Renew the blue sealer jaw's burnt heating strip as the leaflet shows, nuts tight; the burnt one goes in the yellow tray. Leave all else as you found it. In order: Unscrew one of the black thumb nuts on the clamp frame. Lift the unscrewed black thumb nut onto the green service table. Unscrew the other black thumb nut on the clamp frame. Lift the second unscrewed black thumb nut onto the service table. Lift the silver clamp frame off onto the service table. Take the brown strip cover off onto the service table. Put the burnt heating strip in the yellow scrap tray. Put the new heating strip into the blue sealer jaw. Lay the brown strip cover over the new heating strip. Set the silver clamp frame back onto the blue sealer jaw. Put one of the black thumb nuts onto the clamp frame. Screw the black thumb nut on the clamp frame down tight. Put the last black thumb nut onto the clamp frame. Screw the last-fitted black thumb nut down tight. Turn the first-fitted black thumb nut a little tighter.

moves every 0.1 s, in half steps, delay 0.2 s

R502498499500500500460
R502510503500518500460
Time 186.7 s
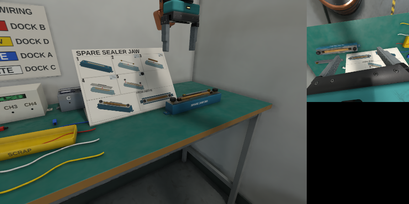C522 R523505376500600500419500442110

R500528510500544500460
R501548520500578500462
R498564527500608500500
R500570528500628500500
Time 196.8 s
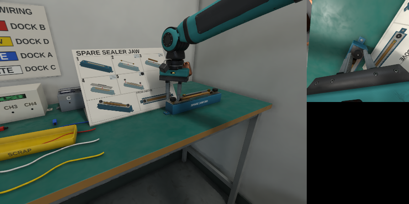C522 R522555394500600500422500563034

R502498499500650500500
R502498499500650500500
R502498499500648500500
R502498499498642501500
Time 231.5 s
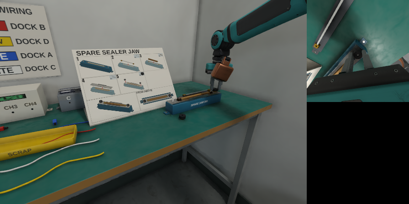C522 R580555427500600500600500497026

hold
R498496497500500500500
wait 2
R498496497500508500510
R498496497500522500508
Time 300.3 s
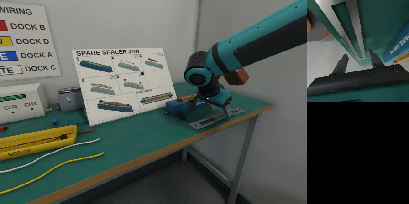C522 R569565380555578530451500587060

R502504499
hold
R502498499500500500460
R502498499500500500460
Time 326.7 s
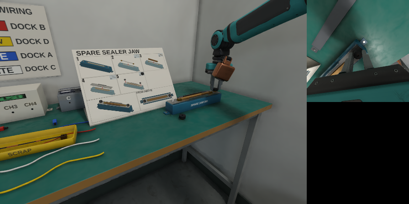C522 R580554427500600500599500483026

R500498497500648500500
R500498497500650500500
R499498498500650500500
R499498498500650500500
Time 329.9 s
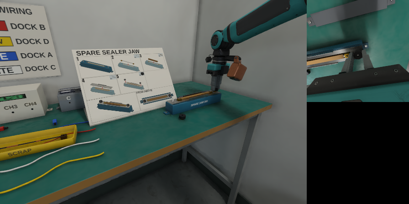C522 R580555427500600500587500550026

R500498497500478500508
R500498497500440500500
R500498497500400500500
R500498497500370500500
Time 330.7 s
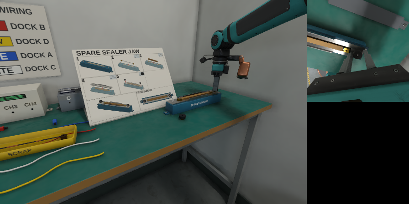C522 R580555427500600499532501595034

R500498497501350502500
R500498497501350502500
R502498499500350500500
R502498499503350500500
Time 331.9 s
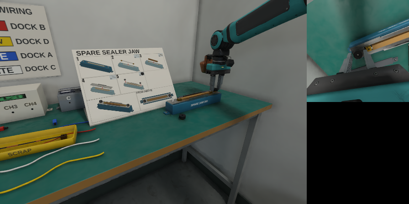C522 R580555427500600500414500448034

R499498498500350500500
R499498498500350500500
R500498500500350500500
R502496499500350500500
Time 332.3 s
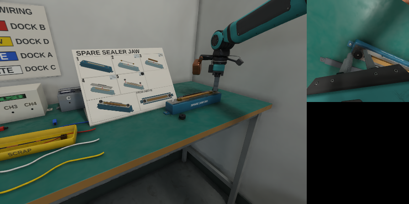C522 R580555427500600500489500401034

R502496499500350500500
R500496497500350500500
R500498497499352498500
R500498497499352498500
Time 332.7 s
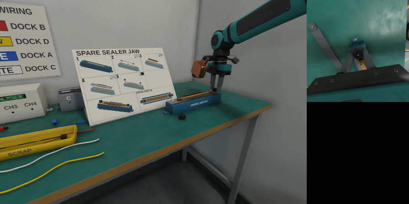C522 R581555427500600500557501418034

R499498498499358498500
R499498498500394500500
hold
hold
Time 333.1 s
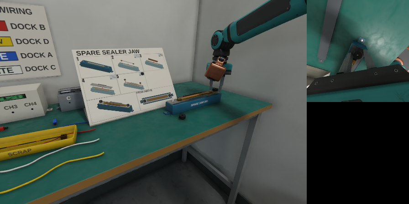C522 R580555427500600500598500482034

hold
hold
hold
R500496497500508500466
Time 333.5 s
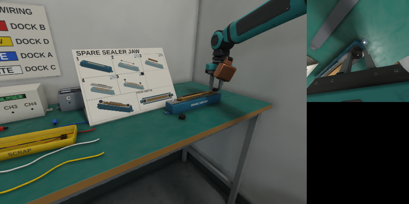C522 R580555427500600500600500500034

R500496497500522500500
R500498497500560500500
R500498497500598500500
R500498497500628500500
R500498497500644500500
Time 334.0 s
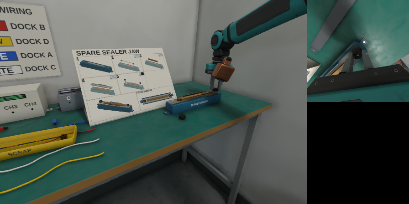C522 R580555427500600500599500483026

R500498497500648500500
R500498497500650500500
R499498498500650500500
R499498498500650500500
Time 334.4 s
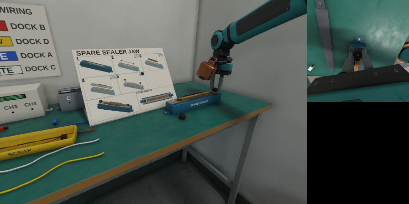C522 R580555427500600500551500414026

R499498498500650500500
R499498498500650500500
R499498498500650500500
R500498500500650500500
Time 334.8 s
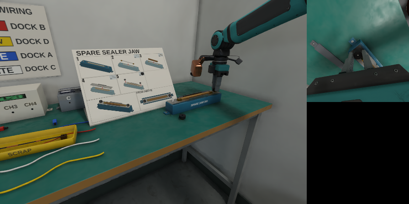C522 R580555427500600500483500401026

R500498500500650500500
R500498500500650500500
R500498500500650500500
R500498500500650500500
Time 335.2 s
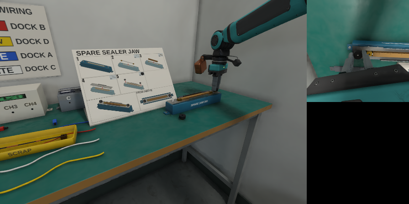C522 R580555427500600500417500445026

R500498500500650500500
R500498500500650500500
R500498500500648500500
R500498500500648500500
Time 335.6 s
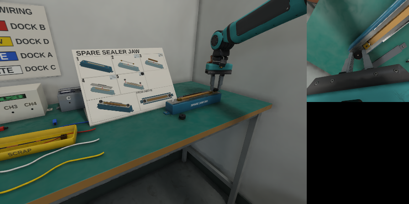C522 R580555427500600500405500532026

R500498500500650500500
R502498499502650499500
R502498499502650499500
R502498499500650500500
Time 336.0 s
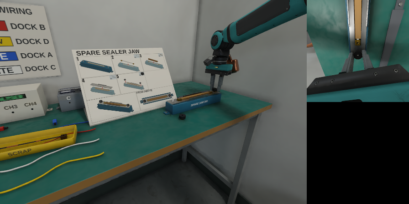C522 R580555427500600500449500586026

R502498499500650500500
R502498499500650500500
R502498499500650500500
R502498499499642498500
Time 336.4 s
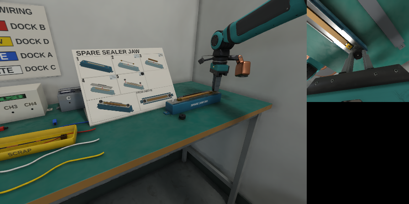C522 R580555427499600500528500596026

R502498499499604498500
R502498499500560500500
hold
R502496499500508500500
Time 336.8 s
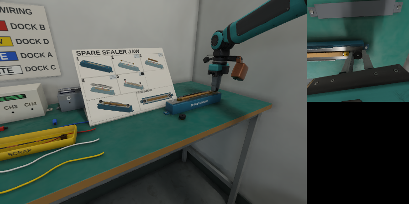C522 R580555427500600500583500555026

hold
hold
hold
R502496499500498500516
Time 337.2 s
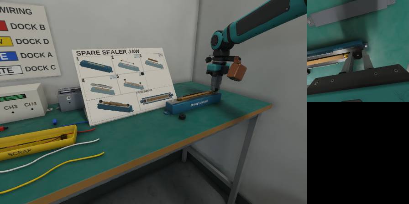C522 R580555427500600500587500549026

hold
hold
R500498497
hold
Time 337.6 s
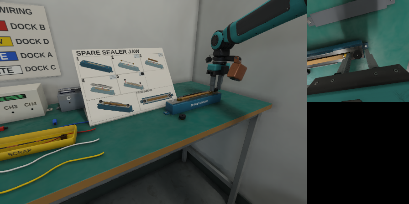C522 R581555427500600500587500550042

hold
hold
hold
R498498497
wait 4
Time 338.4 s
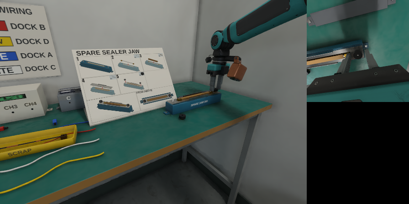C522 R580555427500600500586500550042

R499474496500488500500
R494450492500468500500
R479432476500432500500
R459430458500396500500
R443446441500370500500
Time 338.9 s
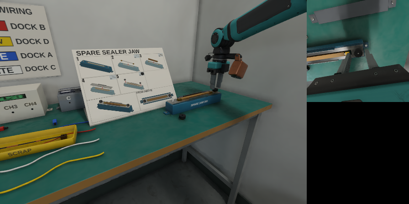C522 R579549426500600500579500562042

R434466433500358500500
R430486428500352500500
R430500431500352500500
R432508431501350502500
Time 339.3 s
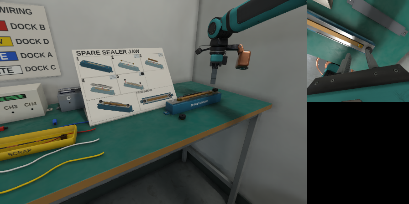C522 R570543417500600500518500598042

R434512433501350502500
R435516434501350502500
R436520436500350500500
R437522437500352500500
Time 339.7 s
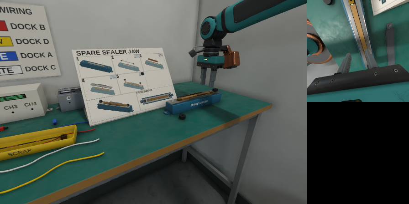C522 R559545407500600500441500581042

R437524437498352501500
R439526436498352501500
R439528436498350501500
R438530434500350503500
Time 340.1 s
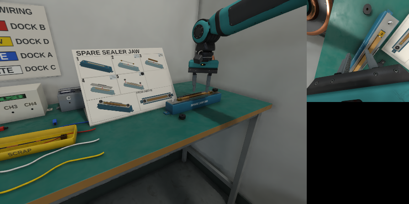C522 R549549397501600500401501513042

R434532433500350503500
R430534431500352503500
R430538428498356501500
R435536434498376501500
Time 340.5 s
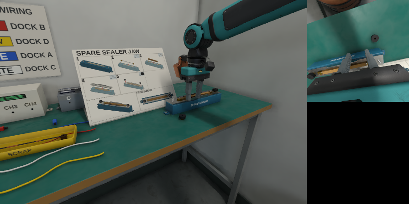C522 R538555386501600500429500429042

R446530445498400501500
R466520463500436503500
hold
R494502492
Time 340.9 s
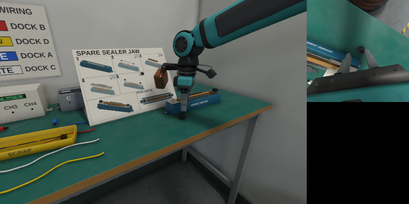C522 R530559378501600500472500404042

hold
hold
hold
hold
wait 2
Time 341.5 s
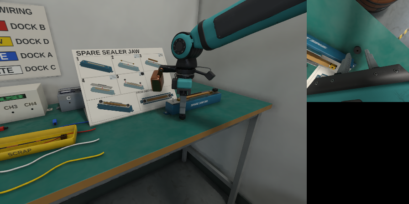C522 R529560377500600500477500403042

R503498500
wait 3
R503512500
R504526499
R504538499
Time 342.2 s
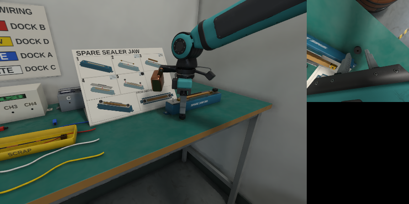C522 R529560377500600500477500403042

R503538500
R502528499
hold
hold
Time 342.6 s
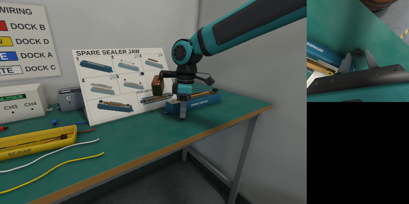C522 R529566378500600500477500403042

hold
R502498499500500500460
R502498499500500500460
R502498499500500500465
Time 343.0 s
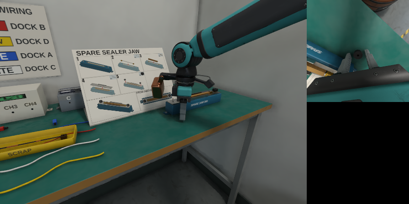C522 R529567377500600500477500403036

hold
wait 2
R500480500500484500500
R501464502500464500500
R499448506500428500500
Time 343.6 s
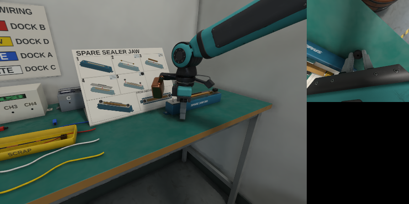C522 R529567378500600500478500402026

R497442510500398500500
R494442515500376500500
R491446520500368500500
R487452526500364500500
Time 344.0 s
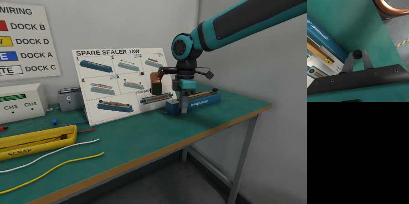C522 R529559379500600500524500403026

R485458530500362500500
R483464534500362500500
R483468539500362500500
R481474543502362499500
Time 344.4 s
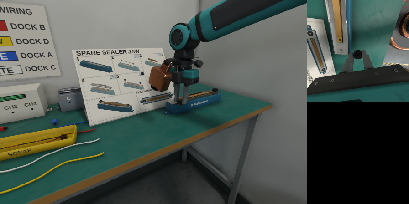C522 R527552383500600500583500445026

R479480547502364499500
R478492546502376499500
R481500541500396500500
R488504527500430500500
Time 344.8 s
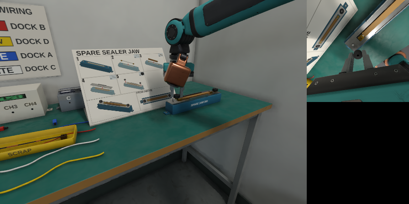C522 R523549391500600500597500522026

hold
hold
R500498500
hold
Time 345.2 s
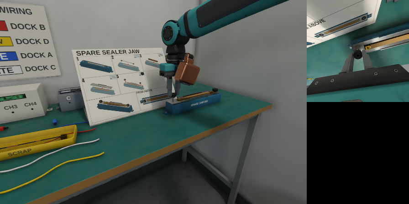C522 R522549394500600500590500544026

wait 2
R502504499
R502512499
R502522499
R502526499
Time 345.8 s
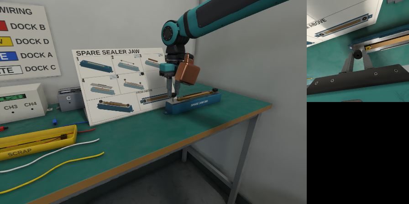C522 R522550394500600500590500544026

R502520499
hold
hold
hold
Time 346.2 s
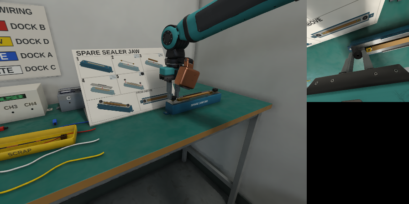C522 R521554394500600500590500544026

R503500498500508500500
R503500498500522500500
R503500498500560500500
R503502498500598500500
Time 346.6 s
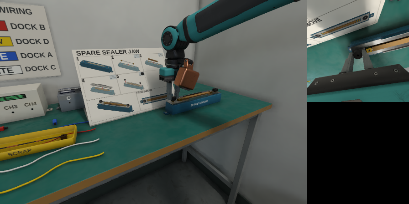C522 R521554394500600500591500541026

R503502498500628500500
R503502498500644500500
R502502499500650500500
R502502499500650500500
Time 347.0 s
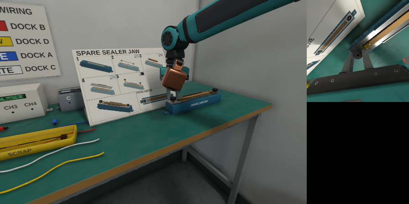C522 R522554394500600500599500484026

R502502499500650500500
R502502499500650500500
R502502499500652500500
R502502499500652500500
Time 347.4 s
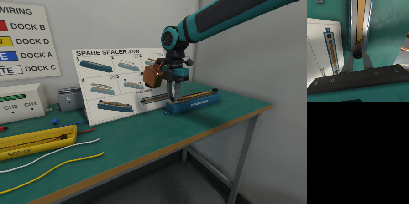C522 R522554394500600500557500418026

R502502499500652500500
R502502499500652500500
R502502499500652500500
R502502499500652500500
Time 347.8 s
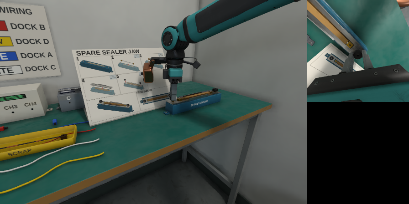C522 R522554394500600500469500405026

R502502499500650500500
R502502499500650500500
R502502499500650500500
R502502499500652500500
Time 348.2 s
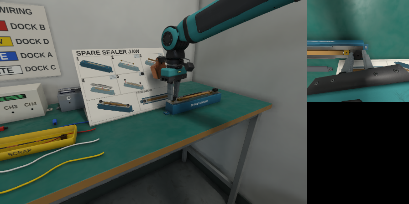C522 R522554394500600500410500457026

R502502499500652500500
R502502499500652500500
R502502499500652500500
R503502500500652500500
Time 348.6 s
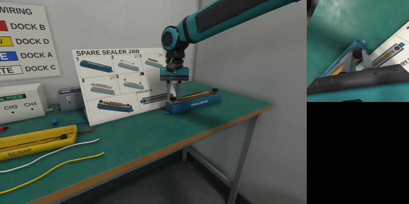C522 R521554394500600500407500536026

R503502500500650500500
R503502500500650500500
R503502500500650500500
R503502500500652500500
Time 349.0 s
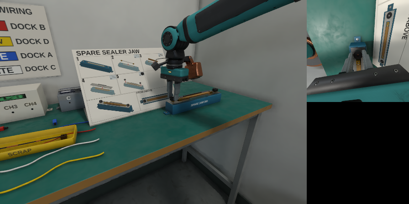C522 R521554394500600500453500588026

R502502499500652500500
R502502499500644500500
R503500498500606500500
R503500498500562500500
